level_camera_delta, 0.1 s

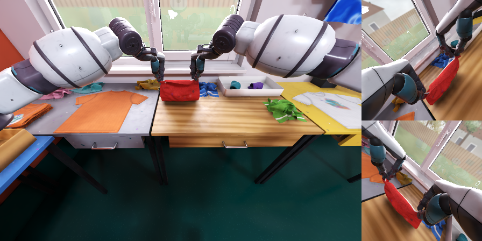R 79 252 626, -8 98 17, -36 -19 91, 0, tips 23 51 152, 30 69 155, 6 65 153. L -108 258 626, 7 98 18, -36 19 -91, 0, tips 15 -50 152, 26 -61 154, 6 -62 153. Base. Head 0 42. Camera 1221, 0 67 74, 100 0 0

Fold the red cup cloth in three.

R500518480499500500500t500512496i499488496m500499499 L498517480498500500500t509477491i502516494m500505498 B500500500
